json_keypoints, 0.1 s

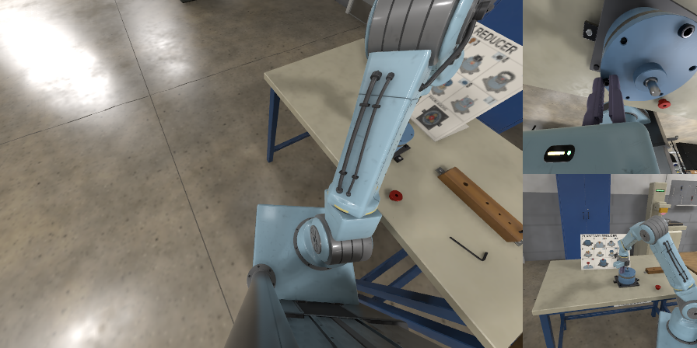R 461 -217 961, 1 0 -100, -45 -89 -1, 8. Camera 2 189 1429, 43 3 -90, 6 -100 0
{"arm": {"points": [459.9, -217.0, 1080.5, 467.8, -203.9, 960.7, 455.1, -229.3, 960.4]}}

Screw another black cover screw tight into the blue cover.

{"arm": {"points": [458.8, -216.8, 1078.5, 466.0, -208.4, 958.6, 454.8, -224.9, 958.5]}}
